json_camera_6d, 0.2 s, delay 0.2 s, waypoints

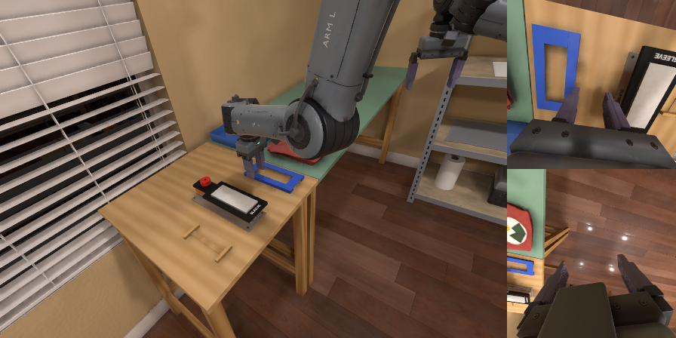R 503 -244 702, 13 80 58, 96 4 -27, 94. L 7 3 820, 13 81 58, -62 52 -58, 44. Base. Camera 575, -12 -80 -58
{"right": {"position": [0.503, -0.244, 0.702], "rotation": [0.239, -0.596, 0.766, 0.963, 0.043, -0.266], "gripper": 0.094}, "left": {"position": [0.007, 0.003, 0.820], "rotation": [0.770, 0.284, -0.571, -0.625, 0.519, -0.584], "gripper": 0.044}, "base": [0.000, 0.000, 0.000]}

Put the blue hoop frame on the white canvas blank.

{"right": {"position": [0.502, -0.244, 0.702], "rotation": [0.239, -0.596, 0.767, 0.963, 0.044, -0.266], "gripper": 0.094}, "left": {"position": [0.044, -0.005, 0.867], "rotation": [0.771, 0.289, -0.568, -0.624, 0.525, -0.579], "gripper": 0.038}, "base": [0.000, 0.000, 0.000]}
